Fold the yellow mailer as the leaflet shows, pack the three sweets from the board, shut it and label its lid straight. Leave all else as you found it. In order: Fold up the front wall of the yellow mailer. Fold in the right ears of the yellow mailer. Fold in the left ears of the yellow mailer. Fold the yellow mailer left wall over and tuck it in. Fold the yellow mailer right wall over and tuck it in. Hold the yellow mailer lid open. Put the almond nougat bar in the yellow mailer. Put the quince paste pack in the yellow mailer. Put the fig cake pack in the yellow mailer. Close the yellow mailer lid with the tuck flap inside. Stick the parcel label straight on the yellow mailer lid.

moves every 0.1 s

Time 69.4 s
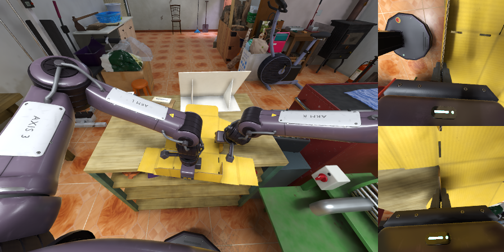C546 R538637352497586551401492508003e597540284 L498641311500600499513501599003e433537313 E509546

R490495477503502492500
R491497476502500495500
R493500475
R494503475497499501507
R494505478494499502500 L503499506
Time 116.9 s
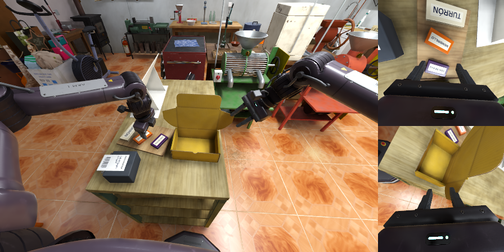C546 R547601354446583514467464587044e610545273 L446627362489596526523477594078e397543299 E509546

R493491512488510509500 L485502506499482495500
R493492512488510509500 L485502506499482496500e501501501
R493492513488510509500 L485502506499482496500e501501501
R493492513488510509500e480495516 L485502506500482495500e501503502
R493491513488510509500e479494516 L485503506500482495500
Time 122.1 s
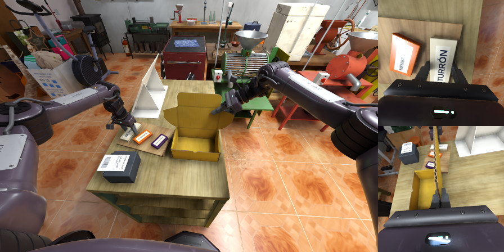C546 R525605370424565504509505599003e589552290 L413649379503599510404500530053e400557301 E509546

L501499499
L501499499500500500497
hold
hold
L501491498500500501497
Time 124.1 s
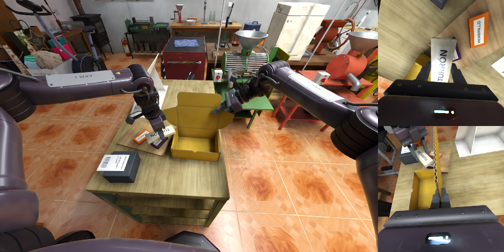C546 R525604370424564504509505599003e589552290 L466624353509599505455500589050e404537302 E509546

L545499494500518499500
L545499494500519500500e535495516
L545499494501519500500e537494514
L545499493500518500500e536497512
L545499493500518500500e539499511
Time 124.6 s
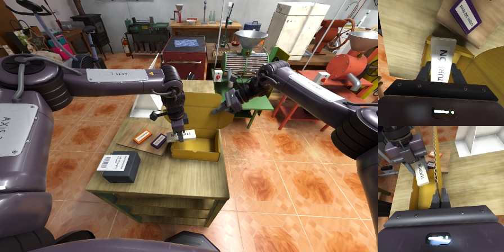C546 R525604370424564504509505599003e589552290 L491624350510599501489500599050e421535309 E509546

L543500494500518500500e539499509
L536509495500515499500
L527520497500511499500
L514535500501506500500
L504545502501502500500
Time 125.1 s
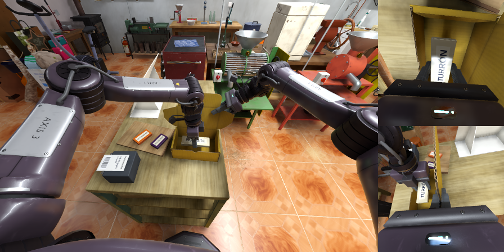C546 R525604370423564504509505599003e589552290 L506636349510599499510500600050e437539313 E509546

L499545501
L498536501
L499522500
L500511499
hold
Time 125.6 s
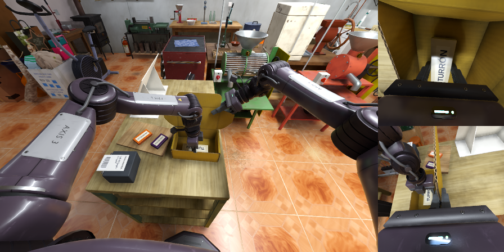C546 R525605370424565504510505599003e589552290 L506650350511599499510500600050e440549315 E509546

L499500499
hold
hold
L499500499500500500516
hold
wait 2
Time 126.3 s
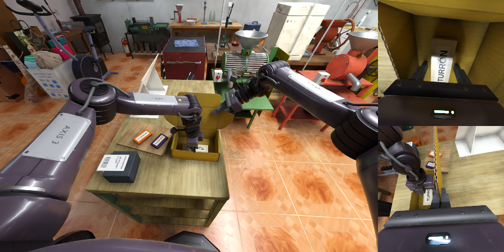C546 R525605370424565504510505599003e589552290 L506651350511599499510500600066e440550315 E509546

hold
hold
L500487498
L500465497
L499450496
L497448495
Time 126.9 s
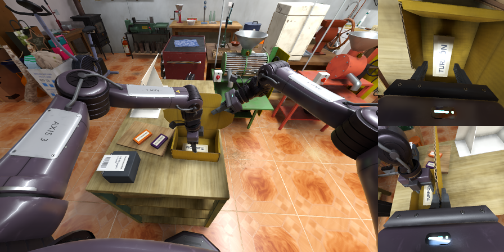C546 R525605370424565504510505599003e589552290 L505638349511599499510500600066e437543314 E509546

L489458497500496500512
L475474500500490500500
L463488501499486500500e470493493
L455496503499483500500
L452499504500481500500
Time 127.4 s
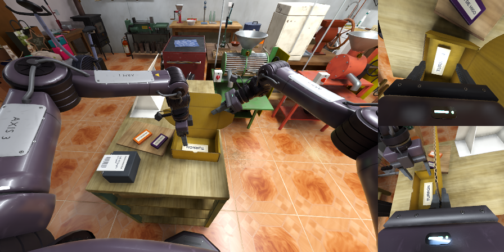C546 R525604370424565504510505599003e589552290 L491625349511599501490500599078e422537310 E509546

L452500504500481500500
L452499503500481500500
L452499503500481501500
L453500505500482501500e473502485
L454502506500482500500e476502485
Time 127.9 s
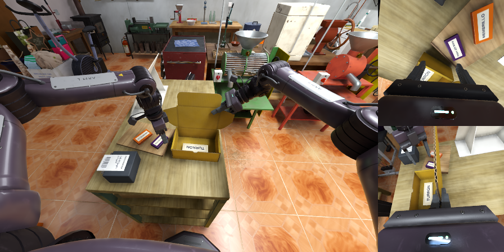C546 R525604370424565504509505599003e589552290 L464625352510599505455500589078e403539302 E509546

L455504510500482500500
L457508517500483500500
L459513524500483501500
L461516528500483501500
L468515526500486500500
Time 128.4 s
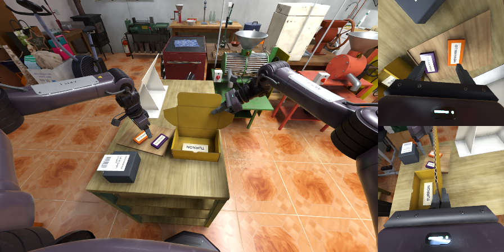C546 R525605370424565504509505599003e589552290 L441631363507599508428500570078e396543297 E509546

L477511519500490500500
L487505510500494501500
L496501503
L500499499501500500500
hold
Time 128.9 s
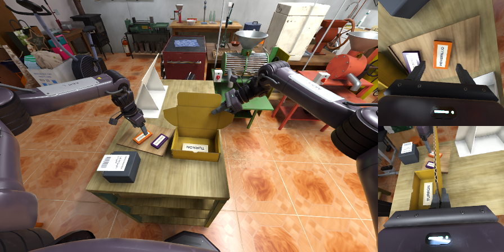C546 R525605370424564504509505599003e589552290 L433634369506599508422500562078e397545298 E509546

hold
L501508499500500500497e505501504
L501517500
L500521499
L500521499
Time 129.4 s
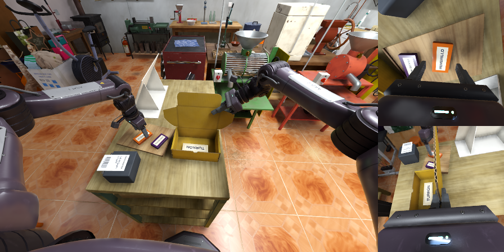C546 R525605370424565504509505599003e589552290 L433641369507599508422500562075e398547299 E509546

L500521499501500500497
L501519498
L501511498500500500497
hold
L500499499500500500497
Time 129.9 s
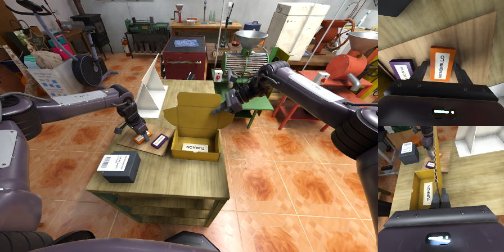C546 R525605370424564504509505599003e589552290 L433649369507599508422500562069e399551300 E509546

hold
L500499499500500500497
hold
L501499499500500500497
hold
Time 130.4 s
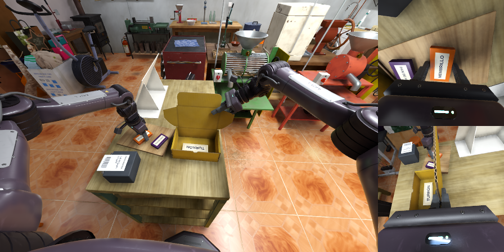C546 R525605370424564504509505599003e589552290 L433649369507599508422501562060e399551300 E509546

L501499499501500501497
hold
L501498498500500500497
hold
L500499499500500500497
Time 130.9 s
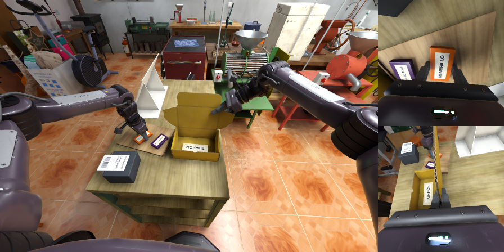C546 R525605370424564504509505599003e589552290 L433649369506599508422500562054e399551300 E509546

hold
hold
L501499499500500500497
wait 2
L501492499
L501483498
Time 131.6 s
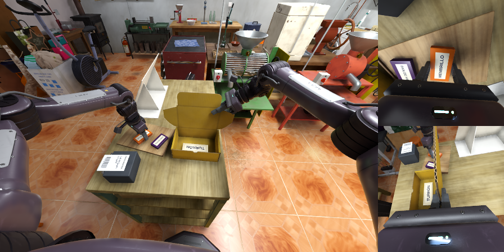C546 R525605370424564504509505599003e589552290 L433647369507599508422500562052e399550300 E509546

L503473494500501500500
L506467489500502500500e497484496
L512463480500505500500
L518463473500508500500
L524469473500511500500
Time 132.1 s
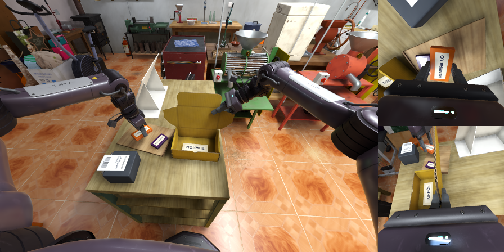C546 R525605370424564504510505599003e589552290 L439629360508599508428500569052e394543295 E509546

L529477478500513500500
L535486485500515500500
L541493490500517500500
L544498492499518501500e527492519
L544499493499518500500
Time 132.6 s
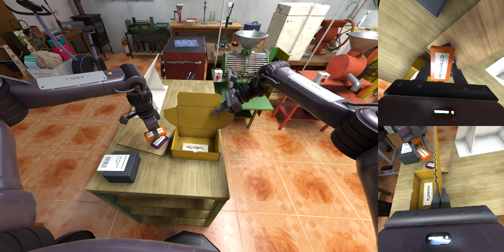C546 R525605370424564504509505599003e589552290 L460624353509599505453500588052e400539299 E509546

L544499494500518500500
L543500493500518500500
L543499494500518499500
L543499494500518499500
L543499494501519500500e536496513
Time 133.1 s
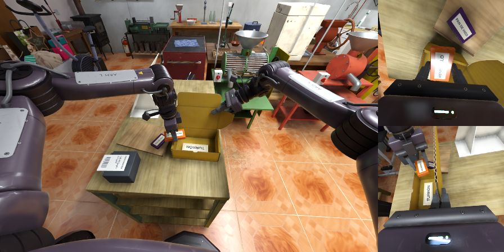C546 R525604370424564504509505599003e589552290 L484624351511599501486500599052e415538308 E509546

L543500493501518500500e540495512
L540503494500516500500
L534511495500514500500
L520527499500509500500
L506541502
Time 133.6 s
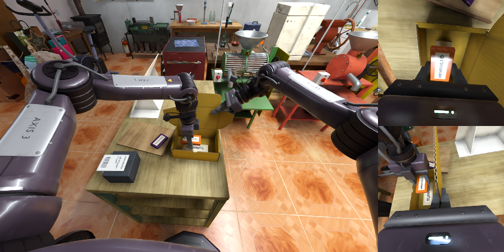C546 R524605370423564504510505599003e588552290 L500633350510600499510500599052e432539313 E509546

L499543503
L499535502
L499522500
L500510498501500499500
hold
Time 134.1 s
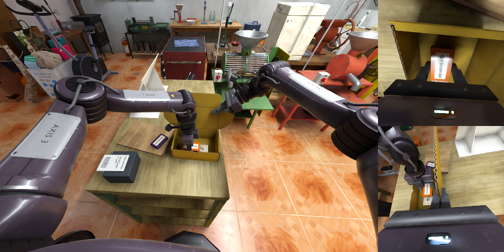C546 R525605370424564504510505599003e589552290 L500647350511599499510500599052e434548314 E509546

hold
hold
L500501499500500500516
hold
hold
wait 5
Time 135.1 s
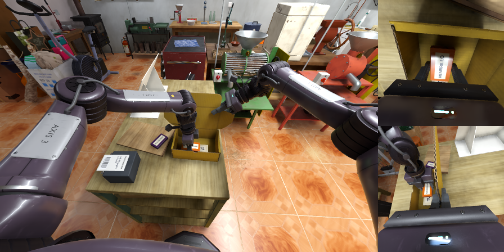C546 R525605370424564504510505599003e589552290 L500647350511599499510500599060e434548314 E509546

hold
hold
L499495499
L499477497e501487499
L499459496500500500514e497477497
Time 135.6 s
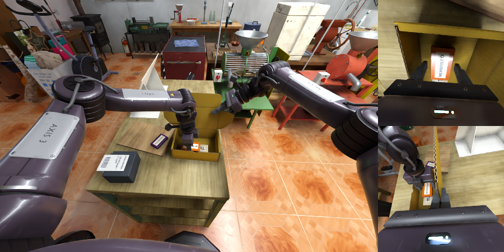C546 R525605370424564504510505599003e589552290 L500643350511599499510500599068e433546314 E509546

L497453496500499500500e494474495
L494458495500497500500e493480495
L488472498500491500500
L481487500499486500500
L476496501499484500500
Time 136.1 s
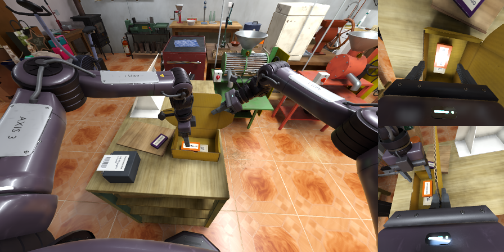C546 R525605370424564504510505599003e589552290 L495625349511599500498500600082e426537311 E509546

L475499502500483500500
L475500501500482501500
L475500501500482501500
L475500501500482500500
L475499501500483500500
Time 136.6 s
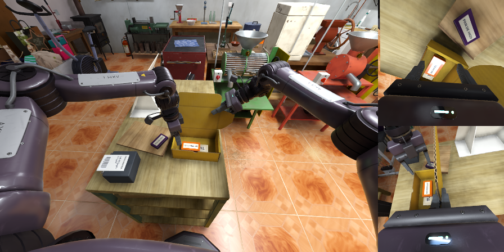C546 R525605370424564504510505599003e589552290 L482625350510599504464500593082e414539308 E509546

L475499501500483500500e486497493
L475500501500482500500e488492492
L475499502500482500500e487495492
L476499501500483500500
L476501502500483500500
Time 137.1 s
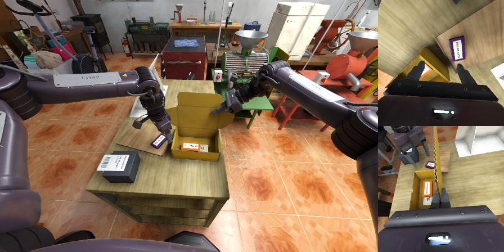C546 R525604370424564504510505599003e589552290 L468625352508599507435500576082e405537303 E509546

L476504504500483500500
L479511513500484500500
L483518520500486501500
L489519520500490501500
L493515515500494500500
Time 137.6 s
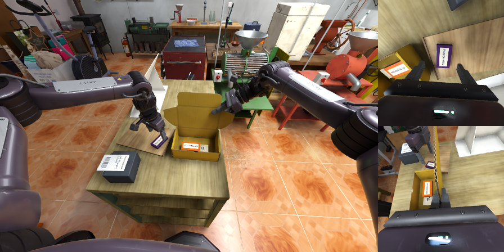C546 R525604370424564504510505599003e589552290 L458632359506599508417500556082e404542303 E509546

L497508507
L499501501501499500500
L500499499
hold
hold
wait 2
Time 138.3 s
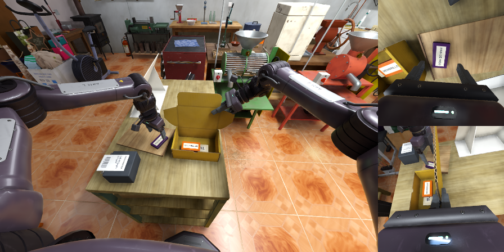C546 R525604370424564504510505599003e589552290 L457634362506599509416500554082e404543303 E509546

hold
hold
L500508499500500500497
L500517499
L501521498e507507505
L501520498
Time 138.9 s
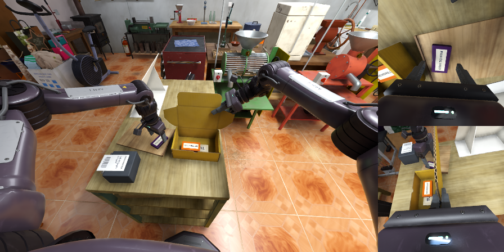C546 R525604370424564504510505599003e589552290 L457642361506599509416500554079e405545304 E509546

L501519498500500500497
L501518498
L500511498500500500497
hold
L500499499501500500497
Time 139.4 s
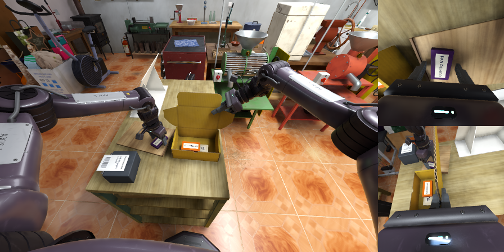C546 R525604370424564504509505599003e589552290 L457648361505599509416500554070e406548305 E509546

L500499499
L500499499500500500497
hold
L500500499500500500497
hold
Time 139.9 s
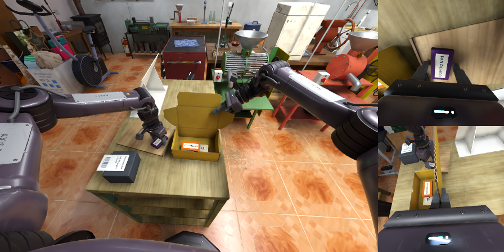C546 R525604370424564504510505599003e589552290 L457648361505599509416500554064e406549305 E509546

L500499499500500500497
hold
L500499499500500500497
hold
L500499498500500500497
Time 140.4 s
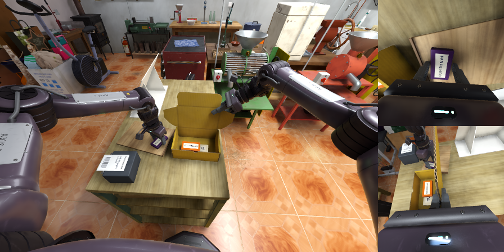C546 R525604370424564504510505599003e589552290 L457648361505599509416500554055e406549305 E509546

hold
L500499499500500500497
hold
L500499499500500500497
hold
L500500499500500500497
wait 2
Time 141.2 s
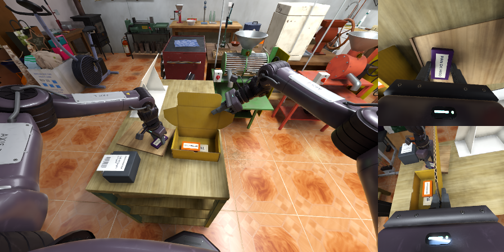C546 R525604370424564504510505599003e589552290 L457648361505599509416500554050e406549305 E509546

hold
hold
L500491499
L500481498
L501469495
L502461490501501500500
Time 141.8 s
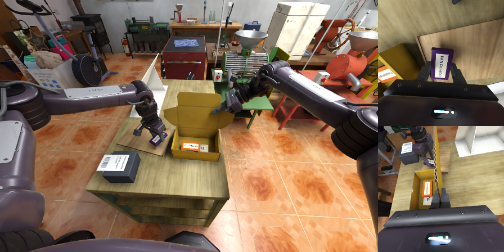C546 R525604370424564504509505599003e589552290 L458638360506599509416500554050e405546304 E509546

L503457485500504500500e494480493
L506460483500506500500e497480494
L513472486500510500500
L519485490500514500500
L524494494499517500500
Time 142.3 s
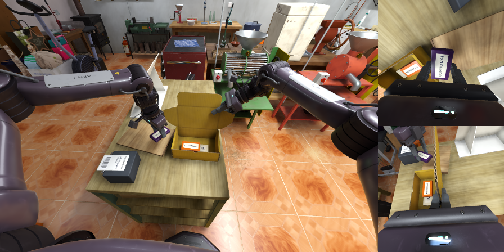C546 R525604371424564504510505599003e589552290 L464623353507599508427500569050e403537301 E509546

L525498495500519500500
L526500495500519500500
L527500495500519500500
L527499496500519500500
L526499496500519500500e523495509
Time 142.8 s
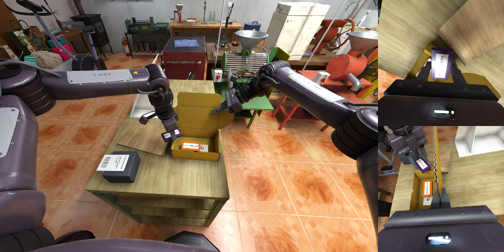C546 R525604370424564504510505599003e589552290 L479623352509599504457500590050e412536306 E509546

L526499495500519500500
L526499496500519500500
L526500496500519499500
L525500495500519499500
L525499495501519500500
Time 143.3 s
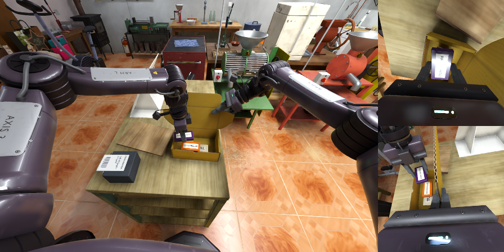C546 R525604370424564504509505599003e589552290 L493624350511599501492500600050e424534310 E509546

L525502496501518500500
L518516498500513500500
L510530501500508500500e520515507
L504537502e515517506
L501535502
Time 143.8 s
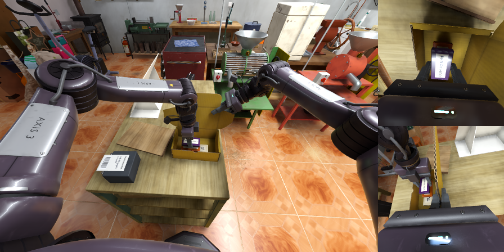C546 R525604370424564504509505599003e589552290 L500635350510599499510500599050e434539313 E509546

L499525500
L499513499
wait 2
L500501499
hold
L500501499500500500516
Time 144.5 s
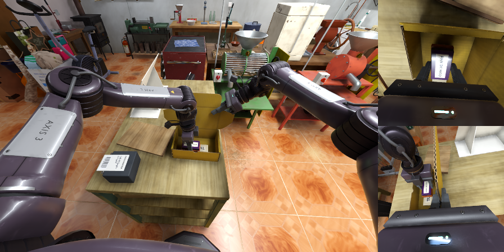C546 R525605371424564504509504599003e589552290 L500642351511599499510500600050e435543314 E509546

hold
hold
hold
hold
hold
L499495499
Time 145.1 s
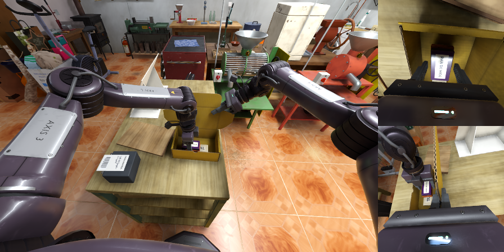C546 R525604370424564504509505599003e589552290 L500642350510599499510500600066e435543314 E509546

L499476499
L499457499500500499460
L493457499500500496460
L486468499500500491460
L479482500500501486500e455499488
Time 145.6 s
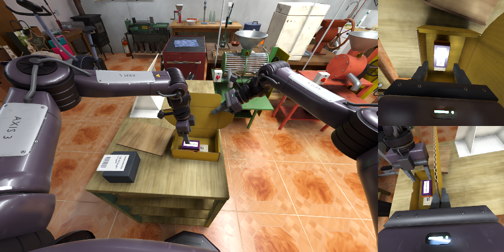C546 R525605370424564504510505599003e589552290 L496625351520598500510498599057e425536311 E509546

L474491500500501483460
L472494500500501481460
L473494501501500481472
L473494503501499481500
L474492506500498481500
